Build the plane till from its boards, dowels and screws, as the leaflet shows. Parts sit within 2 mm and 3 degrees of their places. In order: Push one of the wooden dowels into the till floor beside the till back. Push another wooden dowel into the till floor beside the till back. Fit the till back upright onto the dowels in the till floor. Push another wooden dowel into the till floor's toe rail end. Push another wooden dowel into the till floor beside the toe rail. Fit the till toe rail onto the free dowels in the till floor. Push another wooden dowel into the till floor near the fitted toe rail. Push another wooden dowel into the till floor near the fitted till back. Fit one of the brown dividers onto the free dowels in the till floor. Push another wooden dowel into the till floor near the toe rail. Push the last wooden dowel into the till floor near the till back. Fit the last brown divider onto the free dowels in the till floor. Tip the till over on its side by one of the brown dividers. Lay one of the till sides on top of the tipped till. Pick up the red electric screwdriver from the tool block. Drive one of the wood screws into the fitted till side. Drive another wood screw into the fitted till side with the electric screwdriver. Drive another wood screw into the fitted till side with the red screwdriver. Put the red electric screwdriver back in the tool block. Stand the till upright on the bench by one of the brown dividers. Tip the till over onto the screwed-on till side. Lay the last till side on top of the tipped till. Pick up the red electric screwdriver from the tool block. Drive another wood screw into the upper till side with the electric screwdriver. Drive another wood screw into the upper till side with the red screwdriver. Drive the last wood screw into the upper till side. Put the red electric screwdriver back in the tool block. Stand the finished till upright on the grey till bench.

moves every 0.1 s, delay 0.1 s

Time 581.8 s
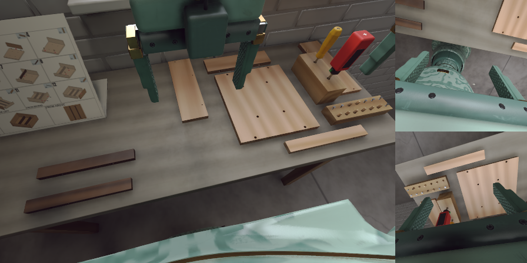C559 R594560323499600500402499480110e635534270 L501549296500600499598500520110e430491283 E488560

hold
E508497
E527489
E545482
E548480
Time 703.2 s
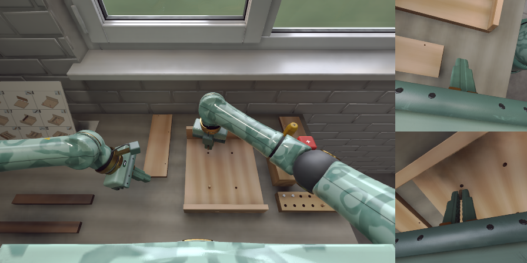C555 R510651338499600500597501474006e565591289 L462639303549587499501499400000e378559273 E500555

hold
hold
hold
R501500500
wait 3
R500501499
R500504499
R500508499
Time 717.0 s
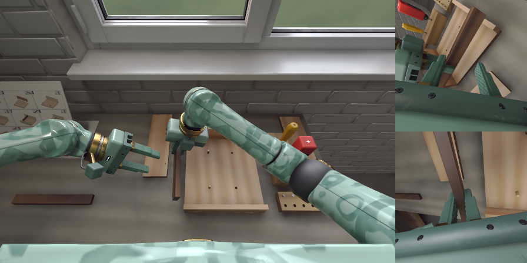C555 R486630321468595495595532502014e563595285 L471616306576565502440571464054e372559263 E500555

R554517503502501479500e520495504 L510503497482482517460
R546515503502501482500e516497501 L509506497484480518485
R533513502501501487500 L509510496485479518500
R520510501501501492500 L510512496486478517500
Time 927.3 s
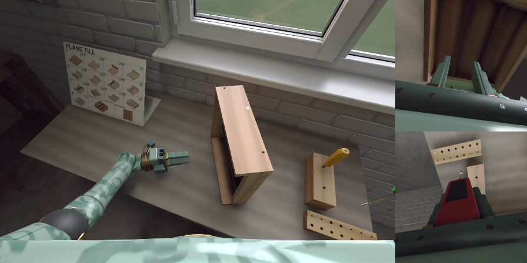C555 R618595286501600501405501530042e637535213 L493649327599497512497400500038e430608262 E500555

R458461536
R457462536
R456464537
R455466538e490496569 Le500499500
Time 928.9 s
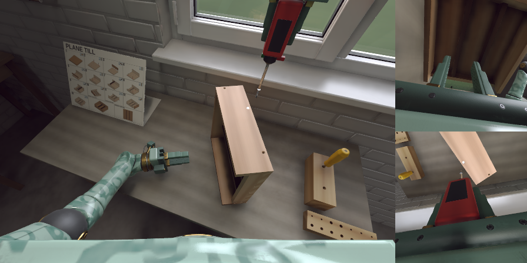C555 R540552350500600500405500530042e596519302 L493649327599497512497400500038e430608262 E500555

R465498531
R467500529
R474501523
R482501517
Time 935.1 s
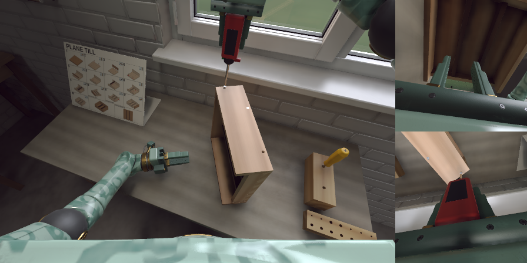C555 R522565365500600501404500529042e570526312 L493649327599497512497400500038e430608263 E500555

hold
R500511500
hold
hold
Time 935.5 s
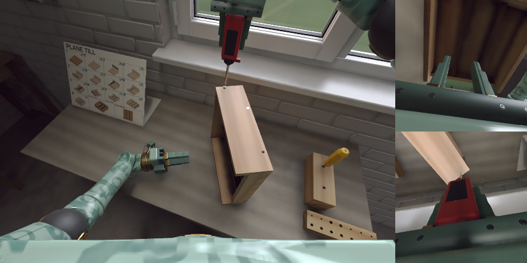C555 R522565365500600501404500529042e570526312 L493649327599497512497400500038e430608263 E500555

hold
R500511500
hold
hold
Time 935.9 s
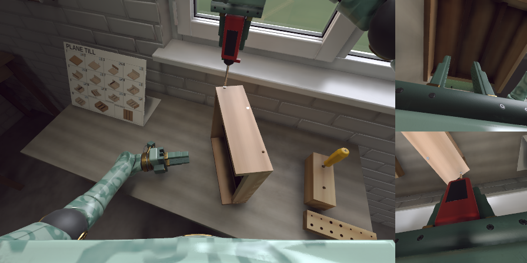C555 R522565365500600501404500529042e570526312 L493649327599497512497400500038e430608263 E500555

R500511501
hold
R500511500
hold
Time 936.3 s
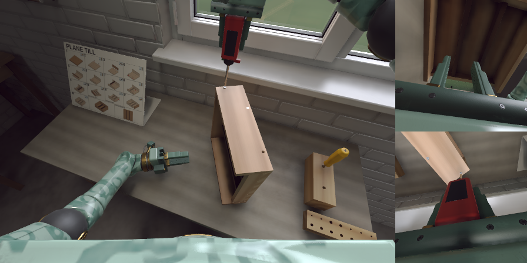C555 R522566365500600501404500529042e569526312 L493649327599497512497400500038e430608263 E500555

hold
R500511500
R500511500
hold
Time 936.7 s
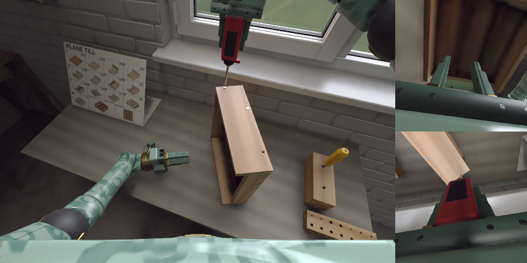C555 R522566365500600501404500529042e570527312 L493649327599497512497400500038e430608263 E500555

hold
R500511500
hold
R500512500
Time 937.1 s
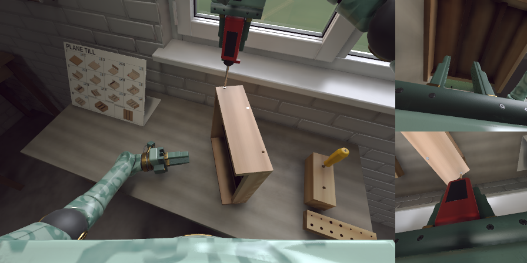C555 R522566365500600501404500529042e570527312 L493649327599497512497400500038e430608263 E500555

hold
hold
hold
hold
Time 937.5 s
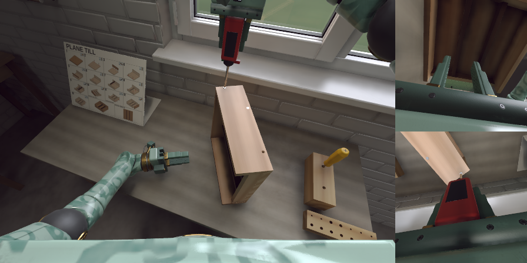C555 R522566365500600501404500529042e570527312 L493649327599497512497400500038e430608263 E500555

hold
hold
hold
R500511500
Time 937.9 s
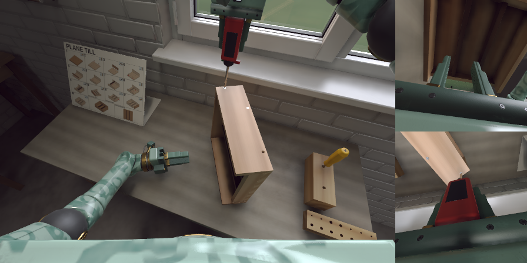C555 R522566365500600501404500529042e570527312 L493649327599497512497400500038e430608263 E500555

hold
R500511500
hold
R500512500
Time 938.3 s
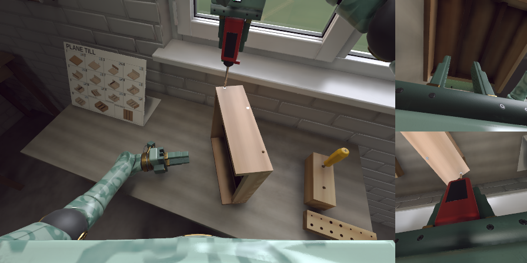C555 R522567365500600501404500529042e570527312 L493649327599497512497400500038e430608263 E500555

hold
hold
R501511501
hold
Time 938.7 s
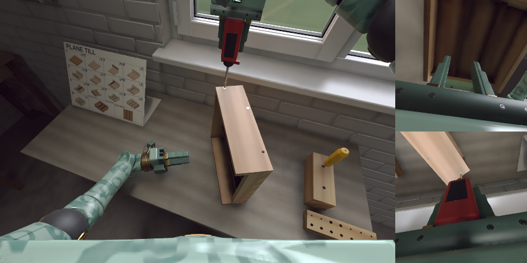C555 R522567365500600501404500529042e570527312 L493649327599497512497400500038e430608263 E500555

hold
hold
R500511500
hold
hold
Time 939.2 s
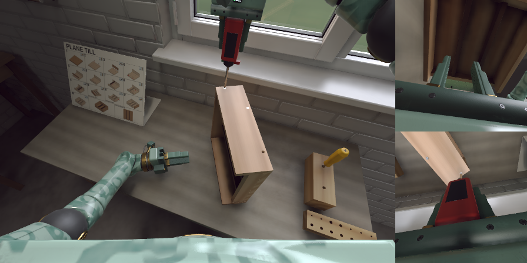C555 R522567365500600501404500528042e570527312 L493649327599497512497400500038e430608263 E500555

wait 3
R500509500499502500500 L491498498497500504500
R500505499 L480495494493500508500
R501498499500501500500 L466491488488501513500
R502490497500500500500 L455488484485501517500
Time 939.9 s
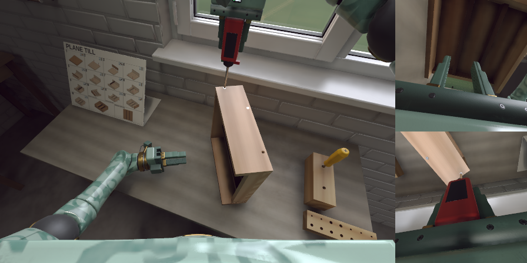C555 R522567365500600501404500529042e570527312 L489648326599504512503400505038e424609258 E500555

R507482490 L448485480483499520500
R514478482500499500500 L446484478483498521500
R522479473 L446483478483497521500
R529481467499499500500 L445483480483496521500
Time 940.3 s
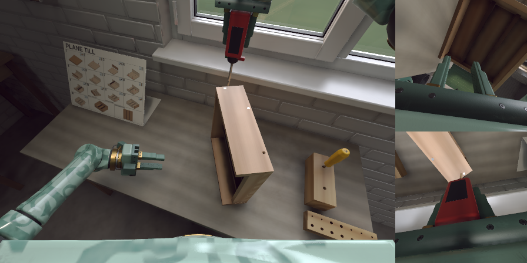C555 R525561361500600502404499529042e576523310 L468643318594534508531409528038e398600248 E500555

R533481462499498500500 L444484480484495522500
R533481461 L443484480485494522500
R526485468498499500500 L444484479486493522500
R519489477 L446484481487493521500
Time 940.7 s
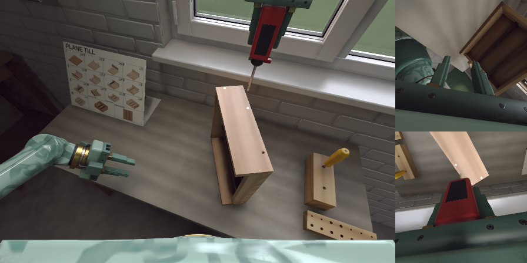C555 R538554347499600502404499526042e594518303 L445636310577564503554433551038e377580244 E500555

R510494488 L457487486489494516500
L471491491493496511500
L484496495496498506500
hold
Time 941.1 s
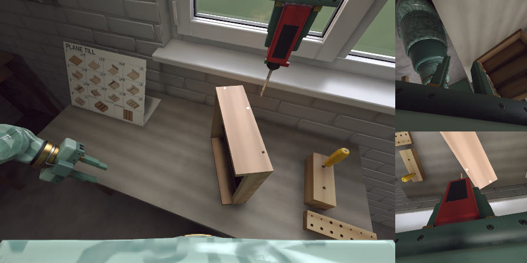C555 R543551341500600500403500526042e600515299 L427631303559581498562456565038e367561242 E500555

hold
hold
hold
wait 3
B500500497
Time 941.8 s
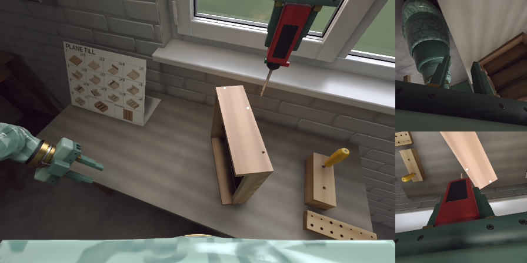C555 R543551341500600500403500526042e600515299 L425630303558582497563458565038e367560242 E500555

B500500489
L501500499 B500500476
B500500463
B500500452
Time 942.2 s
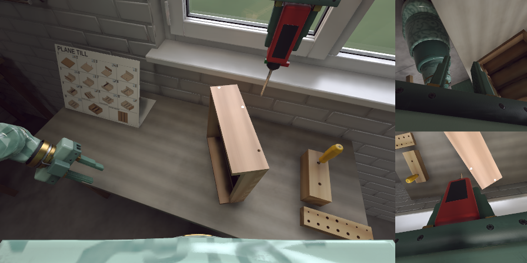C555 R543551341500600500403500526042e600515299 L426631303558582497563458565038e367560242 E500555

B500500442
B500500434
B500500428
B500500424
